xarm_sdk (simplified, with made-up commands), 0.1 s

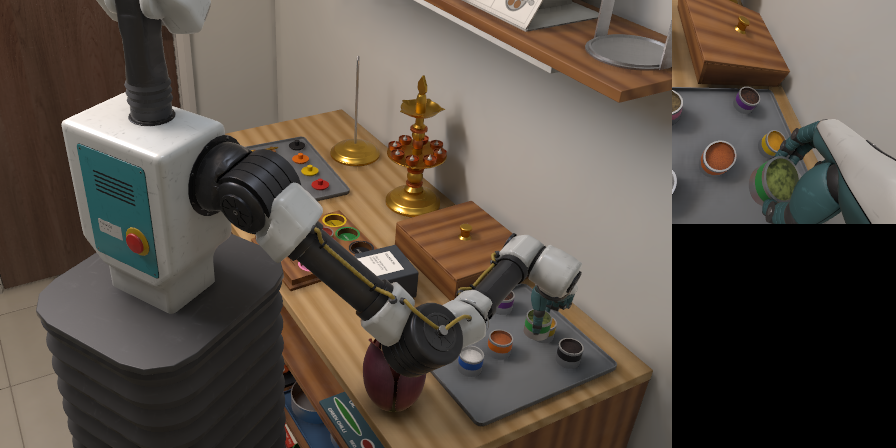R 464 -516 929, 0 0 -100, 98 20 0, 43, tips 15 17 124, 24 75 125, 6 74 125, -10 41 58, -21 40 53. Base. Camera -735 -794 1924, 70 44 -56, 54 -84 2
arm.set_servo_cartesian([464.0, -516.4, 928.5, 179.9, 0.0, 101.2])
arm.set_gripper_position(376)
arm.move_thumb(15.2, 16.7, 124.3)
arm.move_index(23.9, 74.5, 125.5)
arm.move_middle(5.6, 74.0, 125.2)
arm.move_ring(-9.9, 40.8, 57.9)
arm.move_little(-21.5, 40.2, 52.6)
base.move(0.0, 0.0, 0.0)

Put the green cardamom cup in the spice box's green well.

arm.set_servo_cartesian([464.6, -501.3, 936.9, 179.9, 0.0, 104.8])
arm.set_gripper_position(246)
arm.move_thumb(16.4, 39.2, 119.4)
arm.move_index(22.6, 62.9, 123.4)
arm.move_middle(5.5, 62.4, 122.1)
arm.move_ring(-9.8, 41.6, 56.2)
arm.move_little(-21.5, 41.1, 50.8)
